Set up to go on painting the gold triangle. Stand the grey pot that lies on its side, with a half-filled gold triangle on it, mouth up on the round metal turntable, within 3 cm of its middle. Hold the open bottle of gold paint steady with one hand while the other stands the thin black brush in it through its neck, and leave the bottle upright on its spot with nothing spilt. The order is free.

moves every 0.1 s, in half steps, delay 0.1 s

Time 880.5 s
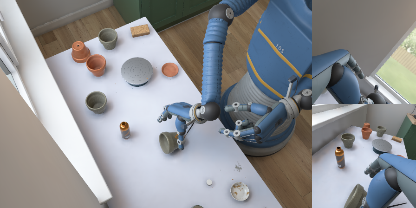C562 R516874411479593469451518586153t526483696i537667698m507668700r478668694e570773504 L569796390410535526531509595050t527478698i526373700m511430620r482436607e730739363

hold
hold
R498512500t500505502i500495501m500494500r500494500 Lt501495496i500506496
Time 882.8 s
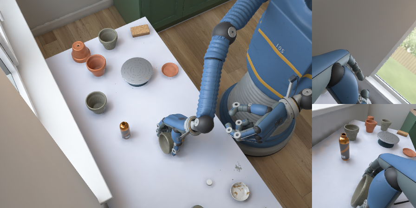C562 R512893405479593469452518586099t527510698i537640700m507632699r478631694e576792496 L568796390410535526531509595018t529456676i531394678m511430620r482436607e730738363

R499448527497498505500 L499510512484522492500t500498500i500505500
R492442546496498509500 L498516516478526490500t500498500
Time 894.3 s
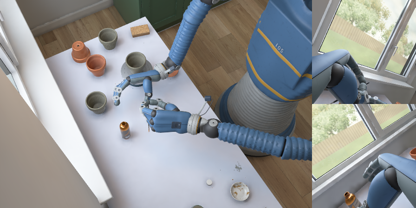C562 R465871442470539413405485526112t527506698i537644699m507644699r478645694e557758524 L487827426443539572582531548000t530434675i534414678m511428601r482431591e658800362

R486566457506498500500 L427482485544470513500
R490546473 L425486485542468513500
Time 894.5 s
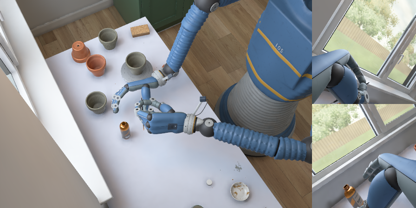C562 R464878436472540413404485524112t527506698i537644699m507644699r478645694e556766521 L481825424436528572577527558000t530434675i534414678m511428601r482431591e654809365

R497524489 L427492485542468513500
L427492487542468513500
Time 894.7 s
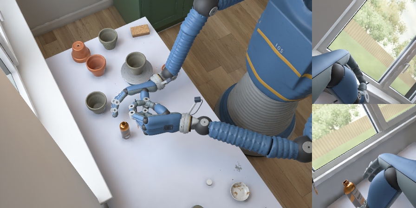C562 R463882434472541413404485523112t527506698i537644699m507644699r478645694e556771520 L474823422430518569571521567000t530434675i534414678m511428601r482431591e651819370

R501502502502500500500 L433494489540470512500
R501498504502500500500 L440494491536474511500
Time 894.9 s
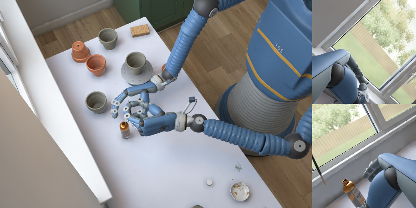C562 R463883434472541413404485524112t527506698i537644699m507644699r478645694e556772519 L467822421424508564565515575000t530434675i534414678m511428601r482431591e646828376

L456496495529478507500e448582598
L469496498521484505500e459560580
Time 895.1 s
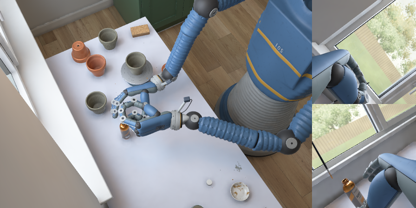C562 R463883434472542414404484524112t527506698i537644699m507644699r478645694e556772519 L461822419420500560559509580000t530434675i534414678m511428601r482431591e642836384

R502498500 L485496502e471538557
Le480522538
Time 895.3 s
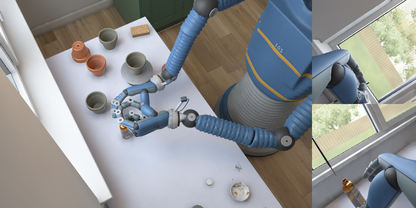C562 R463883434472542414404484524112t527506698i537644699m507644699r478645694e556772519 L459821418417496556556504583000t530434675i534414678m511428601r482431591e639841389

L501494504501496502500
hold
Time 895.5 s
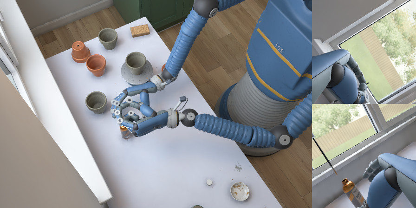C562 R463883434472542414404484524112t527506698i537644699m507644699r478645694e556772519 L458821418417495555555504583000t530434675i534414678m511428601r482431591e638843392

hold
hold
